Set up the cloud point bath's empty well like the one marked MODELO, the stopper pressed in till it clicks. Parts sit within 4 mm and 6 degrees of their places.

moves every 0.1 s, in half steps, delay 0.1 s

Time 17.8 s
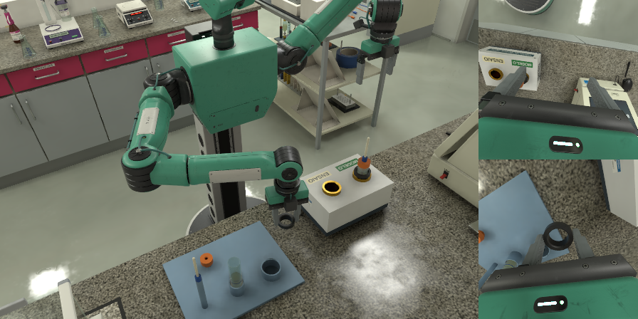C539 R522710438500600499598500522050e428656439 L597652532500600499590500544110e608599625

R576462563e586476517
R579468566e587476521
R580474567
R580484567
R575498564
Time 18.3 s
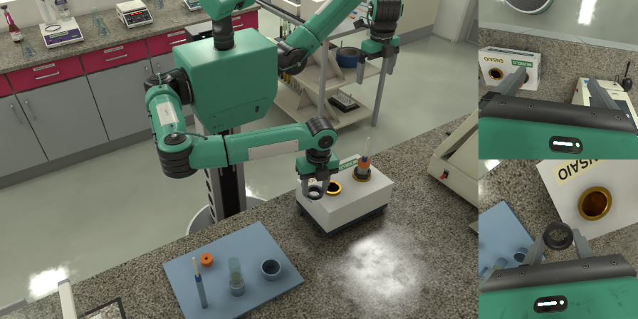C539 R547700458499600500598501522050e457649445 L597652532500600499590500544110e608599625

R556510546
R530518527
R511512512
hold
R496498501
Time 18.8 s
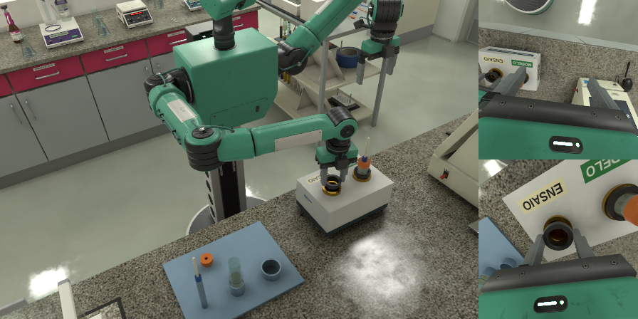C539 R558703467500600500598500522050e466651449 L597652532500600499590500544110e608599625

hold
hold
hold
R497506500
R497512500
